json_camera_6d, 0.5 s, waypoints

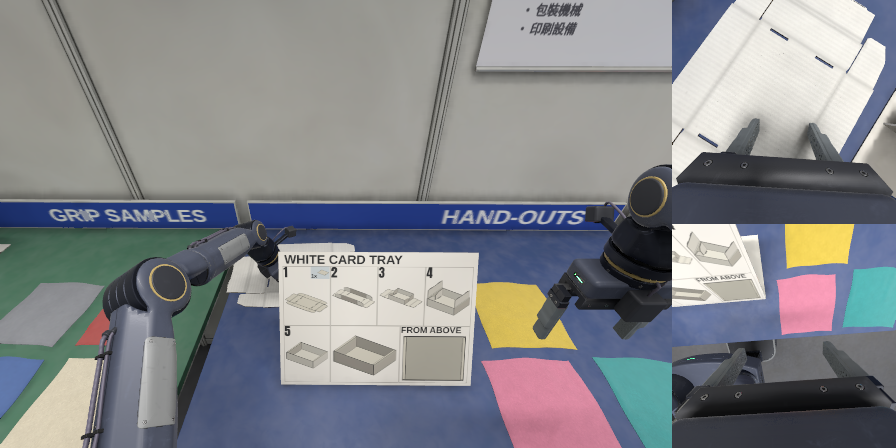R 360 153 455, 0 80 60, 100 0 0, 110. L -132 162 929, 37 60 71, 50 52 -69, 69. Base. Camera 1510, 0 -80 -61
{"right": {"position": [0.360, 0.153, 0.455], "rotation": [0.000, -0.604, 0.797, 1.000, 0.000, 0.000], "gripper": 0.110}, "left": {"position": [-0.132, 0.162, 0.929], "rotation": [0.786, -0.610, 0.104, 0.497, 0.522, -0.693], "gripper": 0.069}, "base": [0.000, 0.000, 0.000]}

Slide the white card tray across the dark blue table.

{"right": {"position": [0.360, 0.153, 0.455], "rotation": [0.001, -0.605, 0.796, 1.000, 0.000, -0.001], "gripper": 0.110}, "left": {"position": [-0.140, 0.167, 0.930], "rotation": [0.751, -0.633, 0.187, 0.576, 0.491, -0.653], "gripper": 0.069}, "base": [0.000, 0.000, 0.000]}
